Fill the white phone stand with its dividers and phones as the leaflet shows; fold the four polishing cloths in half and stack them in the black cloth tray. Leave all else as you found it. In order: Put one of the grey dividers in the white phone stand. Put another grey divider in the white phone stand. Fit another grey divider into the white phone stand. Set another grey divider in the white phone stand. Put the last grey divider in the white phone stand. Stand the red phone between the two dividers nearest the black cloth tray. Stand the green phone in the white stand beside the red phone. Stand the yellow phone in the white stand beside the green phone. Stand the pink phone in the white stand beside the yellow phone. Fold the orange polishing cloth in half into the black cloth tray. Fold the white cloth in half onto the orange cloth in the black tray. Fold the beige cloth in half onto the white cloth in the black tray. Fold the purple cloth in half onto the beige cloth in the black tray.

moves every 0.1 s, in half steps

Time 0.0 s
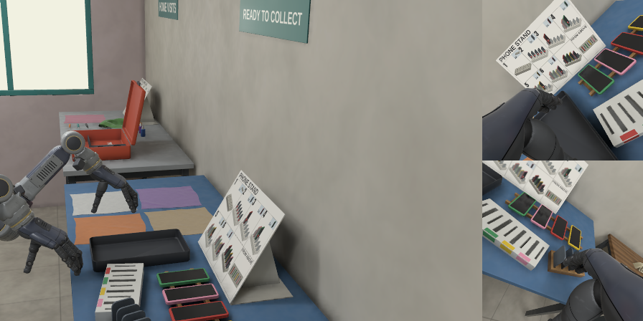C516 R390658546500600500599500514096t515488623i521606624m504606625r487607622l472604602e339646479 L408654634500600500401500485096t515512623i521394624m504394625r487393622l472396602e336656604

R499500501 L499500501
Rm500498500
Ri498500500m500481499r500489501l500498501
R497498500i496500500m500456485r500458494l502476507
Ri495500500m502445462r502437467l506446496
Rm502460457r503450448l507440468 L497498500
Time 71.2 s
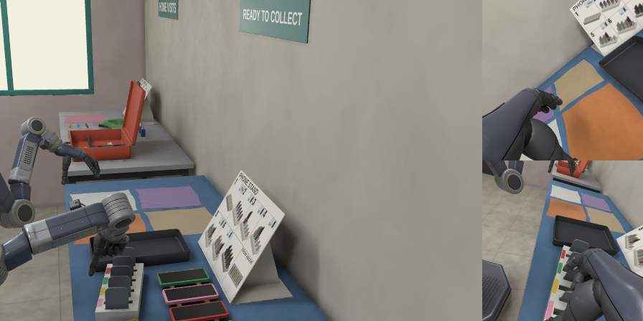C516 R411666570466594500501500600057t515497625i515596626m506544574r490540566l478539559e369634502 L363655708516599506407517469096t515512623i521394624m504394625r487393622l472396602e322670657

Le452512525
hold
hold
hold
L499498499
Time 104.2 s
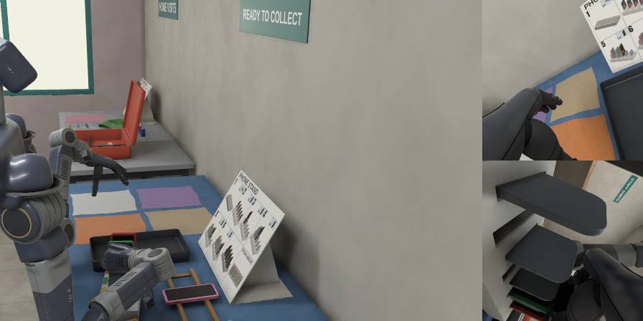C516 R420679599490531594401499489045t516506624i516587625m506545563r490543556l478541551e414677493 L394655685514598511421517441096t515512623i521394624m504394625r487393622l472396602e365672625

hold
hold
hold
Rt501520499i501480499
Rt501500500i500500501
Rt500499500i500501500
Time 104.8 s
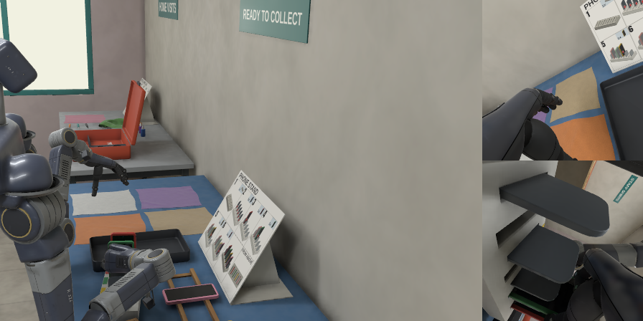C516 R420679599490531594401499489047t515504624i515589626m506545563r490543556l478541551e414677493 L394655685514598511421517441096t515512623i521394624m504394625r487393622l472396602e365672625

Rt500498500i500502500
R499500499t500497500i500503500
Rt500493500i500507500m500499503r500499502l500499501
Rm500500506r500500504l501498505
Rm500500506r500499504l501498505
Rt501500500m500500506r501497504l501498504
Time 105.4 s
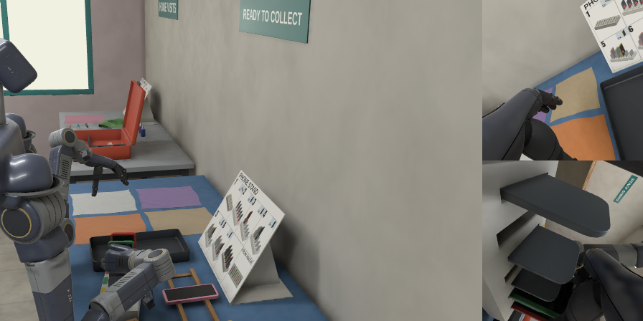C516 R420679599490531594401499489059t515496624i515596626m506544568r490542560l478539555e414677493 L394655685514598511421517441096t515512623i521394624m504394625r487393622l472396602e365672625

Rt500501500m500500505r500497504l500500504
Rt500501500m500500504r500499504
Rr500501503l500501503
Rr500500502
Rm500500501
Rr500500501
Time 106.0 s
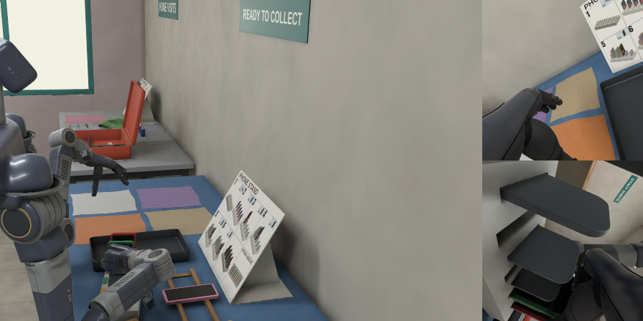C516 R420679599490531594401499489058t515497624i515596626m506544574r490540566l478539560e414677493 L394655685514598511421517441096t515512623i521394624m504394625r487393622l472396602e365672625

R499496496
R499488493
R501478489
R502472485
R501466480
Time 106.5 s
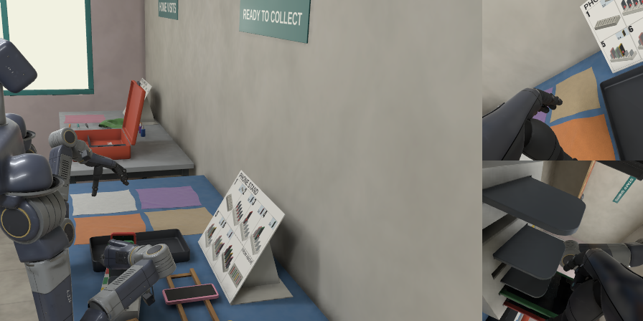C516 R421674596490531594401500489058t515497624i515596626m506544574r490540566l478539560e414677492 L394655685514598511421517441096t515512623i521394624m504394625r487393622l472396602e365672625

R501460475
R503454468e506498489
R507450464499500501500e510496488
R516454461493506507500e510494488
R528464456485512511500
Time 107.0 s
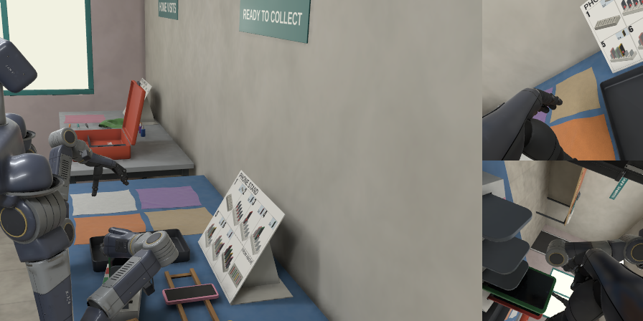C516 R424662587492535593400496493058t515497624i515596626m506544574r490540566l478539560e415676490 L394655685514598511421517441096t515512623i521394624m504394625r487393622l472396602e365672625

R536478456480516513500
R539490462477516516500
R540496466477516516500
R540498469477518516500
R540498469475518514500
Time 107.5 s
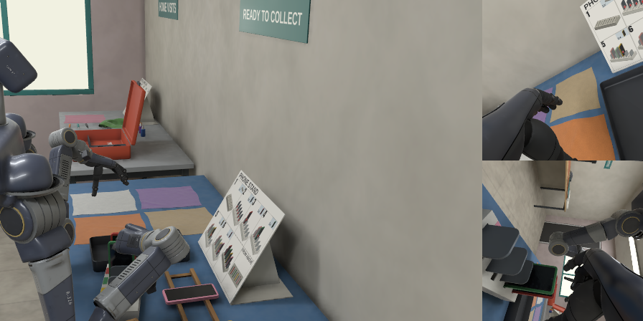C516 R435660577500554584402482511058t515497624i515596626m506544574r490540566l478539560e419675486 L394655685514598511421517441096t515512623i521394624m504394625r487393622l472396602e365672625

R540498469475518514500
R541498468477518516500
R540498466477518516500
R541496468475518514500
R541498468475518514500e536478478
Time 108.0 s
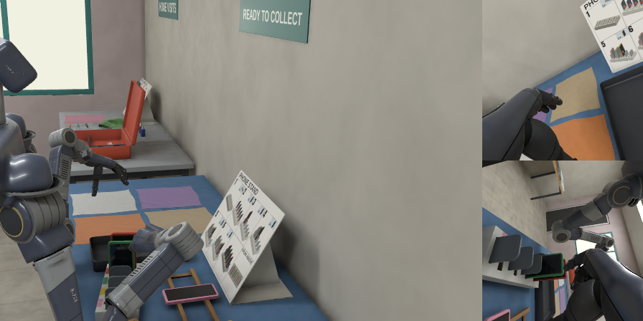C516 R447660567503573569409473533058t515497624i515596626m506544574r490540566l478539560e427671482 L394655685514598511421517441096t515512623i521394624m504394625r487393622l472396602e365672625

R540498469477516516500e534476477
R540498469477518516500
R540498469475518514500
R541498468475518514500
R542498469477518516500
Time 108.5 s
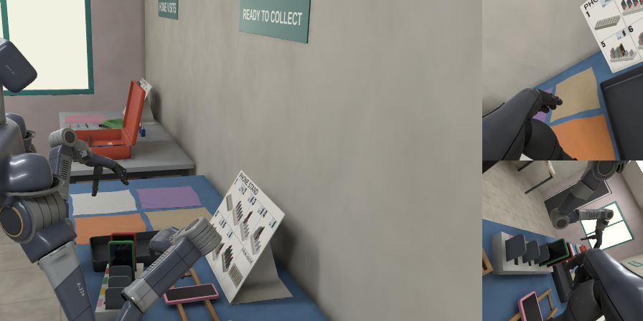C516 R459661558501587550421470554058t515497624i515596626m506544574r490540566l478539560e436664477 L394655685514598511421517441096t515512623i521394624m504394625r487393622l472396602e365672625

R542498469477518516500
R541498471477516513500
R540500469477516513500
R541502471475518514500e530468486
R541504471475518514500
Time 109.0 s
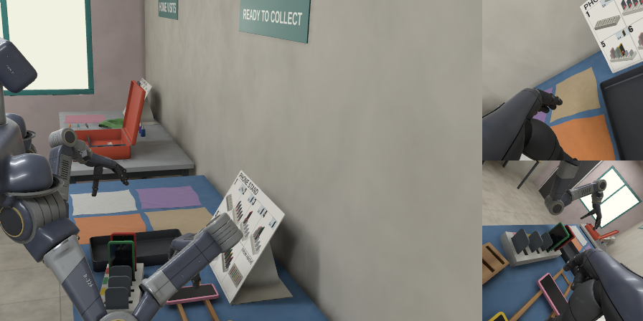C516 R470661549494596529436474572058t515497624i515596626m506544574r490540566l478539560e444656474 L394655685514598511421517441096t515512623i521394624m504394625r487393622l472396602e365672625

R541508474477518516500
R539514478477518516500
R539522483475518514500
R539532486475516514500
R536542492475516514500
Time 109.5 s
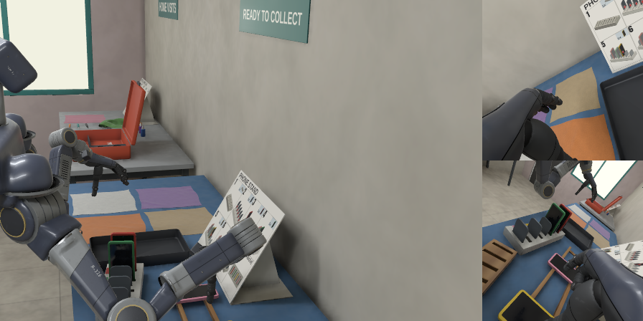C516 R481668544482598508452484586058t515497624i515596626m506544574r490540566l478539560e451650474 L394655685514598511421517441096t515512623i521394624m504394625r487393622l472396602e365672625

R534554499475518514500
R532562506477518513500
R529566508478516512500e519488524
R525564510481514509500
R520560507485512508500
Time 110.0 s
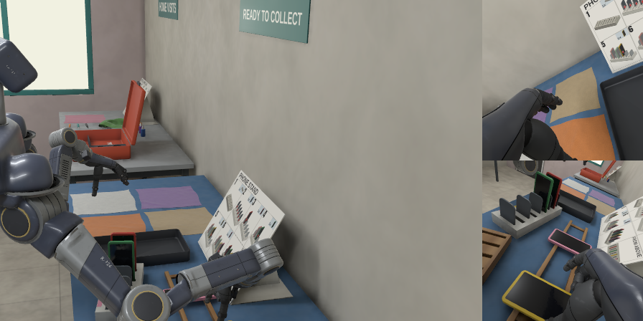C516 R489685545469595492467497594058t515497624i515596626m506544574r490540566l478539560e456647480 L394655685514598511421517441096t515512623i521394624m504394625r487393622l472396602e365672625

R511554503491508505500
R504548502496502501500
R500540500497500500500
R500532500
R500524500
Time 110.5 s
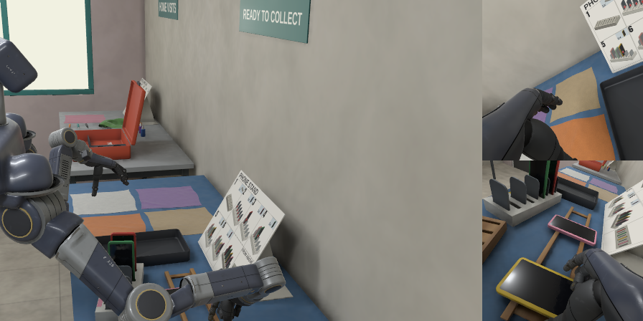C516 R490697545467594489470500595058t515497624i515596626m506544574r490540566l478539560e456648485 L394655685514598511421517441096t515512623i521394624m504394625r487393622l472396602e365672625

R499518499
R499510499
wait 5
R497498500
hold
hold
hold
Rt500505500i500496500
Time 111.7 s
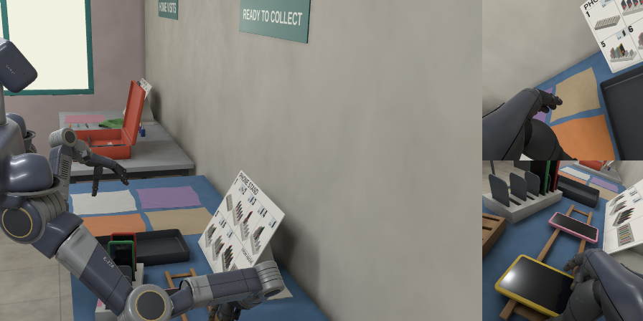C516 R490699545467594489470500595057t515498624i515596626m506544574r490540566l478539560e455649485 L394655685514598511421517441096t515512623i521394624m504394625r487393622l472396602e365672625

hold
Rt500505500i500496500
Rt500505500i500496500
Rt500505500i500496500
Rt500505500i500496500
Rt500506500i500494500
Rt501520499i501480499m500500497r500500498l501500498
Rt502533496i502467496r500500497
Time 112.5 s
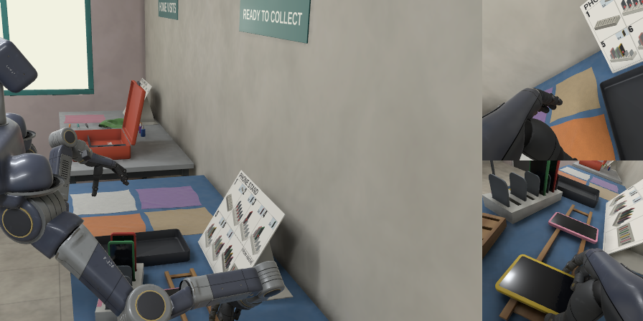C516 R490699545467594489470500595045t515506624i515588625m506544573r490540565l479540559e455649485 L394655685514598511421517441096t515512623i521394624m504394625r487393622l472396602e365672625

Rt503537494i503464495m500500497r500500497l501500497
Rt503539493i504462493m500500497r500500497
Rm500500497r500500497l500500498
Rm500500497r500500497l500500498
Ri502462493m500500497r500500497l500500498
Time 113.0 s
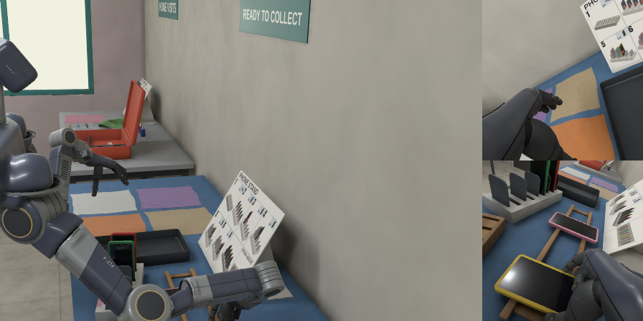C516 R490699545467594489470500595044t515507624i517588626m506544568r490540560l479540555e455649485 L394655685514598511421517441096t515512623i521394624m504394625r487393622l472396602e365672625

hold
R500496500m500500497r500501497l500501498
R500490500
R497482500m500500497l500501498
R497472500
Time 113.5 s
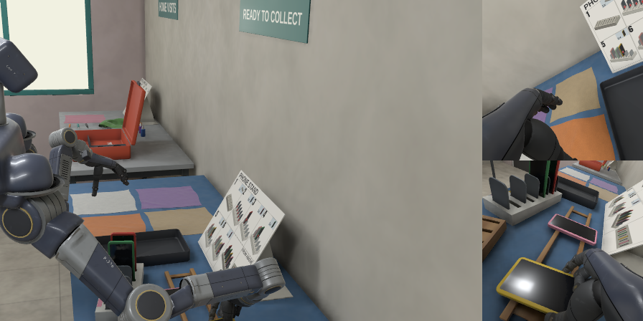C516 R490696546467594489470500595044t515507625i516588625m506544564r490541557l478541552e455649485 L394655685514598511421517441096t515512623i521394624m504394625r487393622l472396602e365672625

R499464499m500501498r499501499l500501498e506488489
R497456497503500500500e506486486
R494452497506496497500
R489448497512492492500r500502499
R485448495516488491500
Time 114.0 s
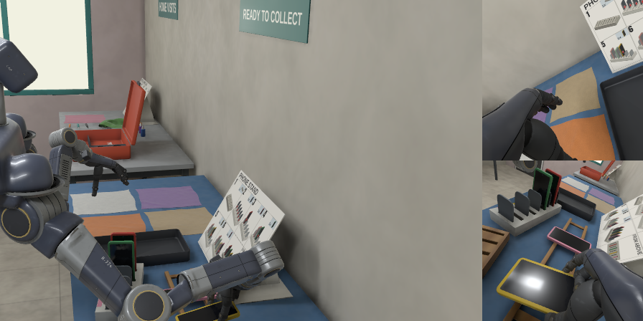C516 R490685545471595493467497594045t515507625i516588625m506545562r490542556l478542551e456647481 L394655685514598511421517441096t515512623i521394624m504394625r487393622l472396602e365672625

R482452492519484488500
R482454492520484487500
R482452492522484488500
R480452493522484488500
R478456496520484487500e489502483
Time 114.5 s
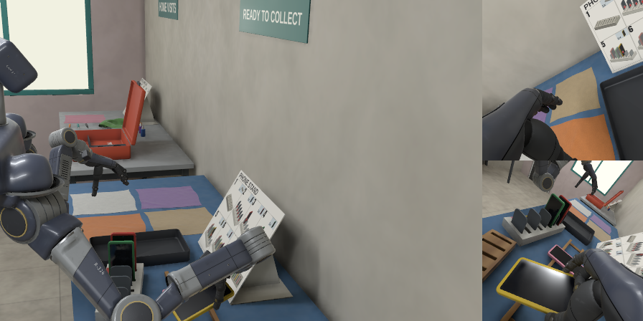C516 R485671544484598510450483585045t515507625i516588625m506545562r490543556l478542551e452649476 L394655685514598511421517441096t515512623i521394624m504394625r487393622l472396602e365672625

R476460500522484485500e488504484
R474464502522482485500
R473468506522482488500
R471470510522484488500
R470474511520484487500
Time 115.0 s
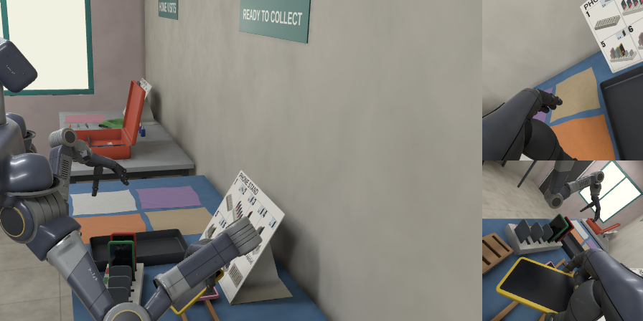C516 R478662546494596529435475572045t515507625i516588625m506545562r490543556l478542551e449652474 L394655685514598511421517441096t515512623i521394624m504394625r487393622l472396602e365672625

R465478513522484485500
R465482515522482485500t504539492
R464484520522482488500
R464486522522484488500
R462488524522484485500
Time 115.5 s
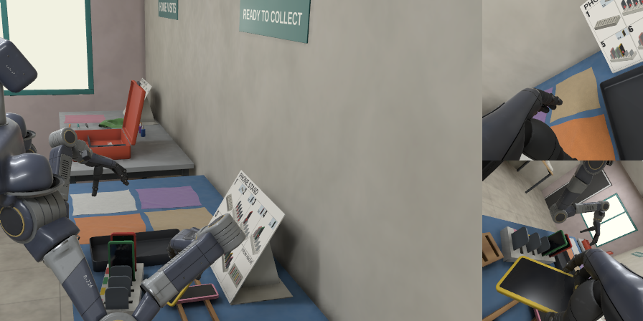C516 R469658552501588547421471554044t516507624i516588625m506545562r490543556l478542551e444657475 L394655685514598511421517441096t515512623i521394624m504394625r487393622l472396602e365672625

R461490525522484485500e483518505
R461490525522484488500
R461490522522482488500
R461492525522482485500
R461492525522484485500
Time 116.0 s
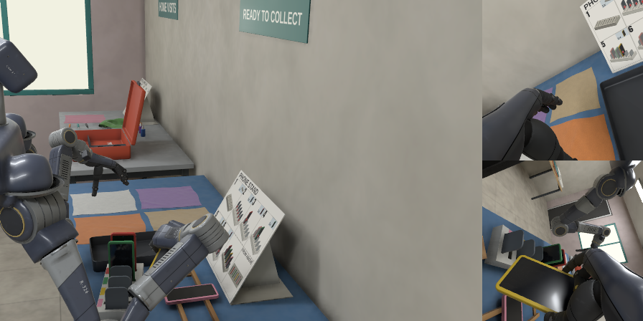C516 R459655560503576565410474535044t516507624i516588625m506545562r490543556l478542551e439662478 L394655685514598511421517441096t515512623i521394624m504394625r487393622l472396602e365672625

R461490525522484485500
R462490524522484485500
R463492525520482487500
R463492525522482488500
R461492525523484487500
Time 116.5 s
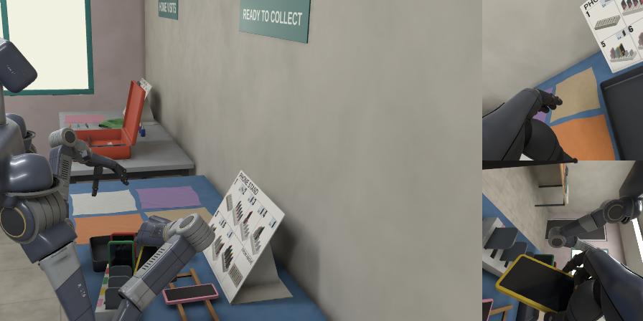C516 R450653568500562578404480517044t516507624i516588625m506545562r490543556l478542551e434667482 L394655685514598511421517441096t515512623i521394624m504394625r487393622l472396602e365672625

R461492525522484485500e487510509
R462492527522484485500
R462492527522484485500
R461492525520482487500
R458494525520484487500
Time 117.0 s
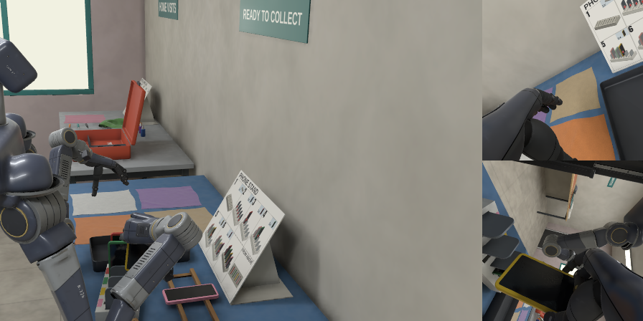C516 R438650576494544590400493496044t517507624i516588625m506545562r490543556l478542551e431670486 L394655685514598511421517441096t515512623i521394624m504394625r487393622l472396602e365672625

R456498526519486488500
R454502523516488491500
R454506521509492495500
R455508516t501538493
R463510512501500499500
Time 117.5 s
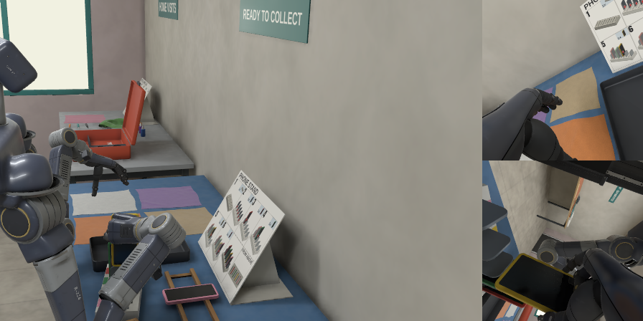C516 R426651583490535593401500489044t517507625i516588625m506545562r490543556l478542551e425673489 L394655685514598511421517441096t515512623i521394624m504394625r487393622l472396602e365672625

R470508509
R477506505
R486502502
R494500500
hold
hold
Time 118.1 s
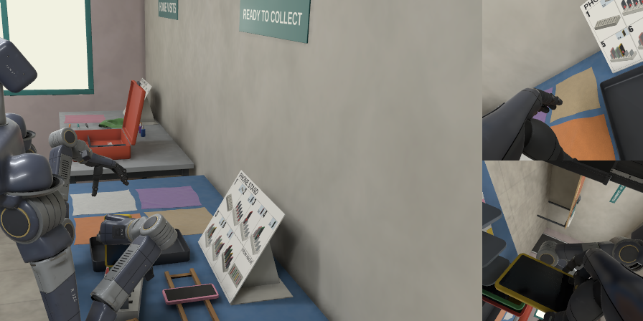C516 R422652584490535593401500489044t517507625i516588625m506545562r490543556l478542551e420675491 L394655685514598511421517441096t515512623i521394624m504394625r487393622l472396602e365672625

hold
hold
R499508499e496502496
R499516499503500500500e486504497
R500522497504500499500
R500526497
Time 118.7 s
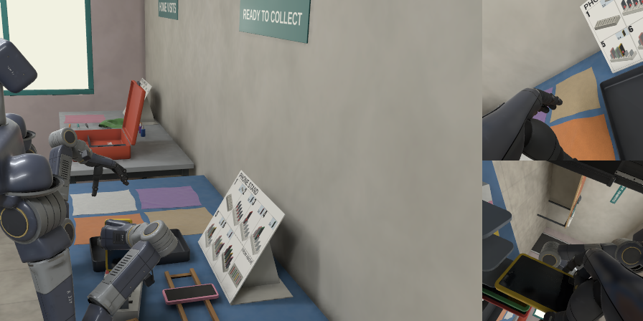C516 R422656584490533594401500489044t517507625i516588625m506545562r490543556l478542551e417676490 L394655685514598511421517441096t515512623i521394624m504394625r487393622l472396602e365672625

R499532499501500499500
R499536499
R499536499
R499534499
R499528499
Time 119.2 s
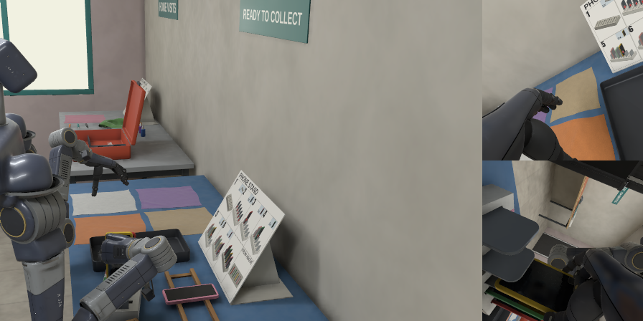C516 R422666584490533594401501489044t517507625i516588625m506545562r490543556l478542551e408678492 L394655685514598511421517441096t515512623i521394624m504394625r487393622l472396602e365672625

R499522499
R499516499t500538492
R499510499
hold
hold
R499500499
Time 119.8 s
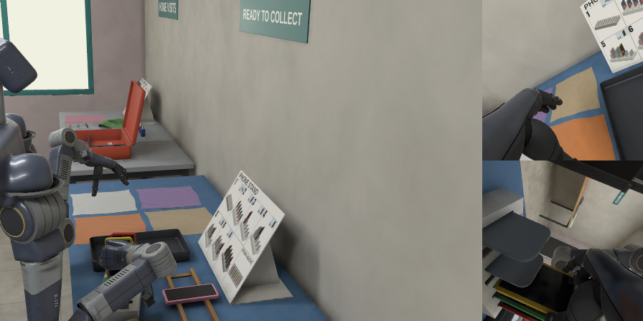C516 R422669584490533594401501489044t515507624i516588625m506545562r490543556l478542551e405679493 L394655685514598511421517441096t515512623i521394624m504394625r487393622l472396602e365672625

hold
hold
R500504497501502501500
R499508496500502503500
R497510497500502503500
R499512499
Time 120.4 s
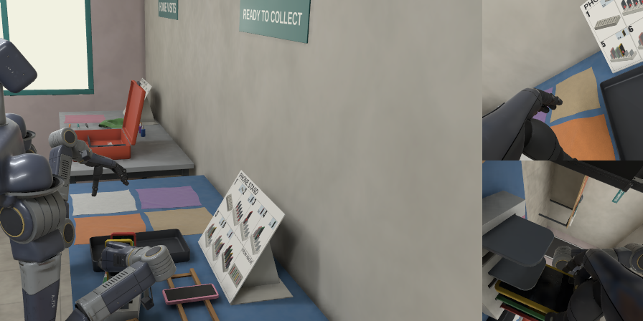C516 R422671584491533594400499491044t515507624i516588625m506545562r490543556l478542551e402679494 L394655685514598511421517441096t515512623i521394624m504394625r487393622l472396602e365672625

R499512499
R499512499
R500512497
R500510497
R499506499499500501500
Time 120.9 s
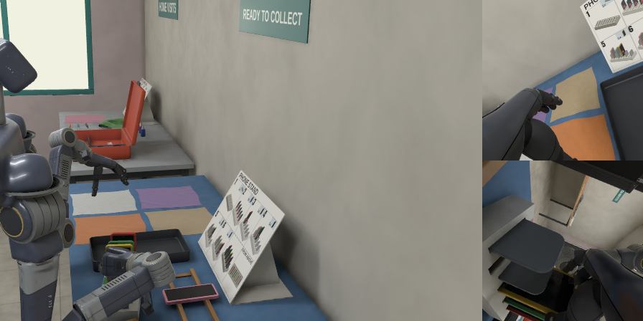C516 R423674584491533594400499491044t515507624i516588625m506545562r490543556l478542551e399679496 L394655685514598511421517441096t515512623i521394624m504394625r487393622l472396602e365672625

Rt503538493
hold
hold
hold
hold
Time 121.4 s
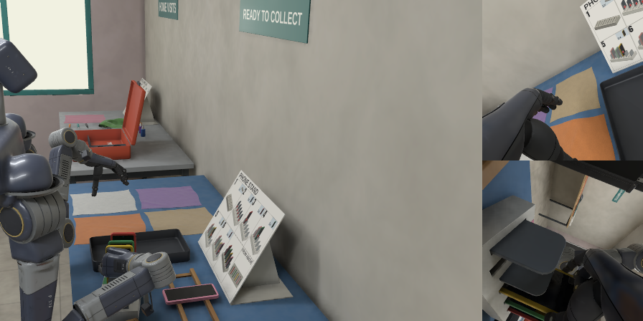C516 R423675584491533594400499491044t515507624i516588625m506545562r490543556l478542551e399679496 L394655685514598511421517441096t515512623i521394624m504394625r487393622l472396602e365672625

hold
hold
R499504499
R499510499
R499514499
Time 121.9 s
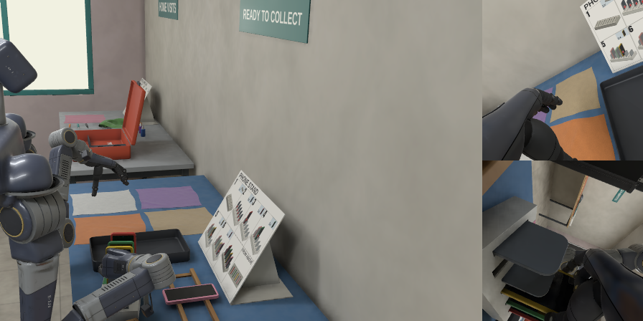C516 R422676584491533594400499491044t515507624i516588625m506545562r490543556l478542551e399679496 L394655685514598511421517441096t515512623i521394624m504394625r487393622l472396602e365672625

R499514499
R499512499
R499510499
R499506499
hold
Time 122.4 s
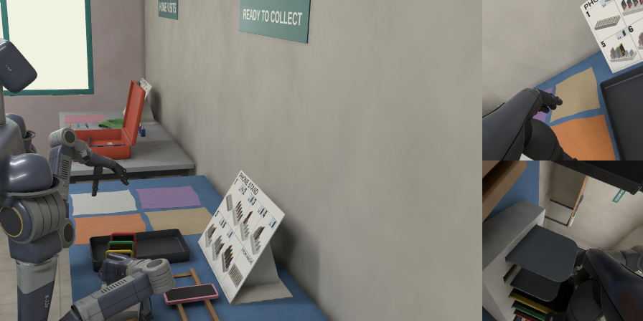C516 R422679584491533594400499491044t514507624i515588625m506545562r490543556l478542551e396679497 L394655685514598511421517441096t515512623i521394624m504394625r487393622l472396602e365672625

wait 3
Rt503523498i501477498
Rt500504500i500496500
Rt500499500i500501500
Rt500498500i500502500
Rt501497500i501503500
Rt501493499i501505500m500499502r500499501l500499501
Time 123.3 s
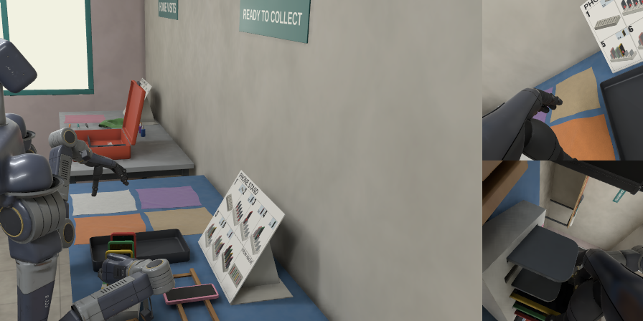C516 R422679584491533594400499491049t514504624i515591625m506545562r490543556l478542551e397679497 L394655685514598511421517441096t515512623i521394624m504394625r487393622l472396602e365672625

Rt501491500i500509500m500499506r500499502
Rt501494500i500505500r500498506l500499504
Rt501498500i500499500m500500506r500499504
Rt500501500i500497500m500500506r500499506l501499506
Rr500499505
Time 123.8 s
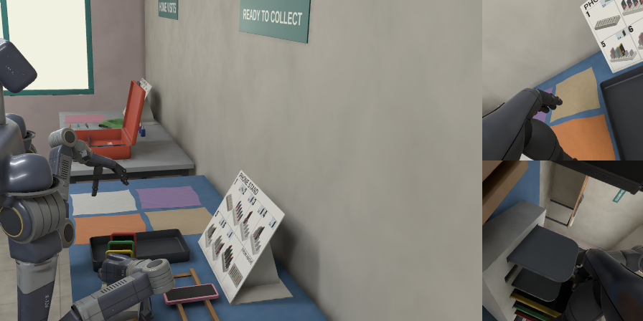C516 R422679584491533594400499491058t515496624i515596625m506544571r490541562l478540555e397679497 L394655685514598511421517441096t515512623i521394624m504394625r487393622l472396602e365672625

Rm500500503l501499504
hold
Rr500500501
hold
hold
R500492494
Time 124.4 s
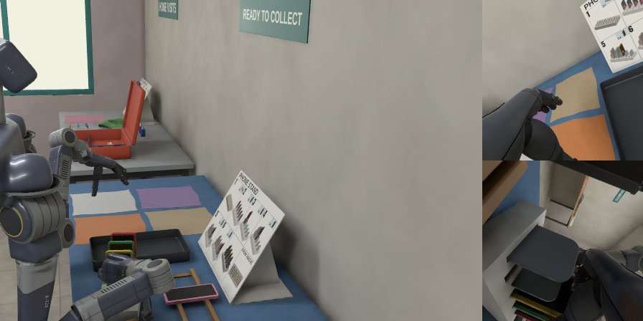C516 R422679584491533594400499491058t515497624i515596625m506544574r490540566l479539559e397679497 L394655685514598511421517441096t515512623i521394624m504394625r487393622l472396602e365672625

R502484490
R501476486
R501470483
R501464477
R501458475
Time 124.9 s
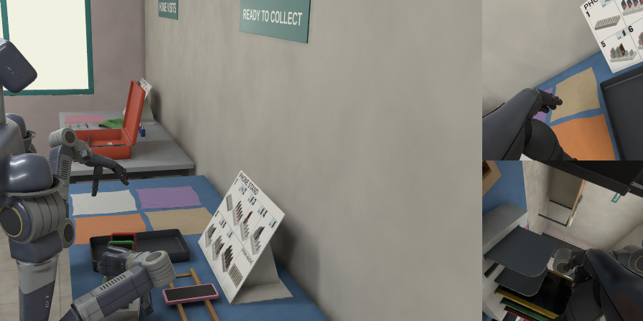C516 R423671579491533594400499491058t515497624i515596625m506544574r490540566l479539559e398679496 L394655685514598511421517441096t515512623i521394624m504394625r487393622l472396602e365672625

R506452471499502501500
R511450471496504504500
R516460482487510509500
R523472495480514513500t500501500e552492471
R525482504478516515500e554488473
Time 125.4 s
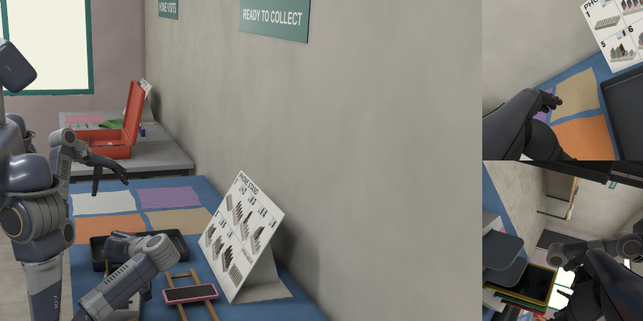C516 R428661575496544590400491500058t515497624i515596625m506544574r490540566l479539559e407678492 L394655685514598511421517441096t515512623i521394624m504394625r487393622l472396602e365672625

R527492508478518515500e548488481
R526496511479518516500
R528496513479518516500
R529496514478518515500
R529498514475518514500
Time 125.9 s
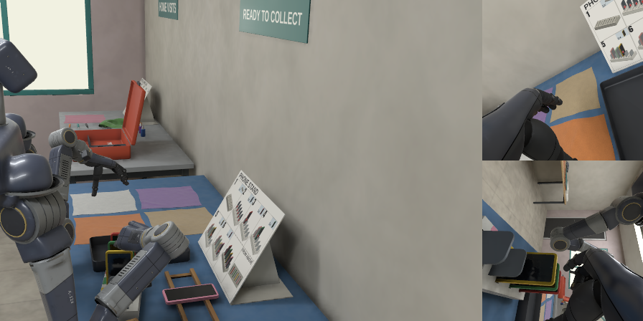C516 R436661578502562578404478520057t515498624i515596625m506544574r490540566l479539559e421675488 L394655685514598511421517441096t515512623i521394624m504394625r487393622l472396602e365672625

R528498513477518516500
R528498513478518515500
R528498513478518515500
R528498513478518515500
R528498513478518515500
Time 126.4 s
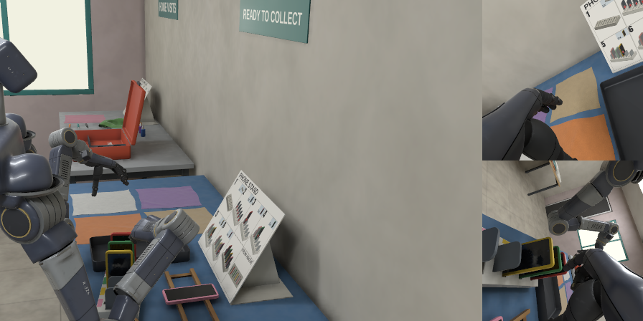C516 R444661581503579562413471541057t515498624i515596625m506544574r490540566l479539559e433669488 L394655685514598511421517441096t515512623i521394624m504394625r487393622l472396602e365672625

R529498514477518516500
R528498515477516516500
R526498514478516515500
R528498513477518513500e541470509
R531500513477518513500e542468510
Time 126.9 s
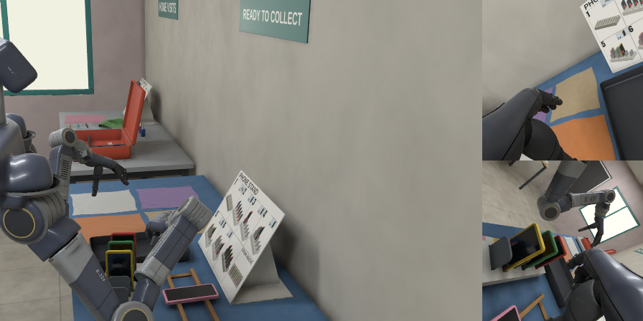C516 R452661585499591542426472561057t515498624i515596625m506544574r490540566l479539559e445661491 L394655685514598511421517441096t515512623i521394624m504394625r487393622l472396602e365672625

R529502514478518515500e536470516
R529504514477518516500
R529506514477518516500
R528510513478518515500
R529514511477516513500
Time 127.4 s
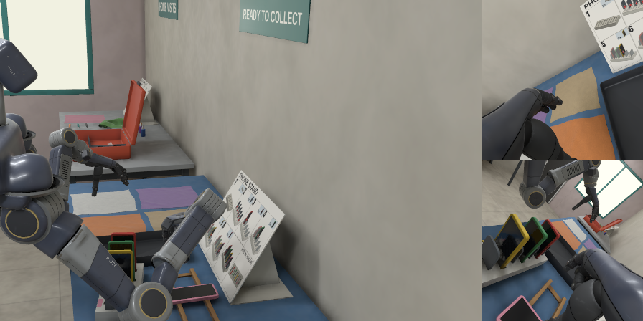C516 R460664588490597521442477578057t515498624i515596625m506544574r490540566l479539559e454654497 L394655685514598511421517441096t515512623i521394624m504394625r487393622l472396602e365672625

R531518513477516513500
R531526513478518515500
R531534513478518515500
R532544511478518515500
R532554511477518513500
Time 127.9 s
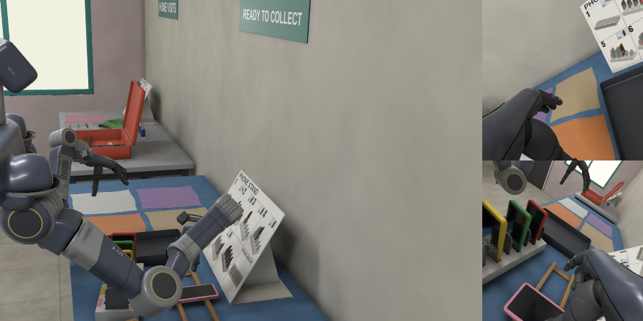C516 R469673591478597502458489590057t515498624i515596625m506544574r490540566l479539559e458649504 L394655685514598511421517441096t515512623i521394624m504394625r487393622l472396602e365672625

R529562511477516513500
R528564510480514513500
R522562507485512511500e503490524
R515556505490510507500
R508548500
